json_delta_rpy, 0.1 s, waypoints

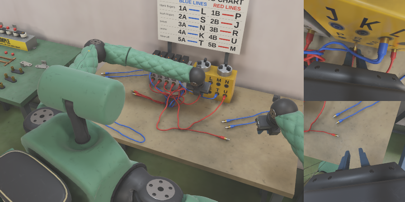R 678 -328 179, 32 27 -91, 64 -76 0, 27. L 871 82 53, 48 12 -87, 25 -97 1, 12. Base. Camera -256 -527 1076, 58 49 -65, 62 -78 -3

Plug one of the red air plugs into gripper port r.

{"right": {"position": {"x": 0.0, "y": 0.0, "z": -0.4}}, "left": {"position": {"x": 10.3, "y": 3.1, "z": 0.0}, "rotation": {"roll": -0.1, "pitch": -0.3, "yaw": -0.3}, "grip": 0.00}, "base": {"forward": 0.0, "left": 0.1, "turn_left": 0.0}}
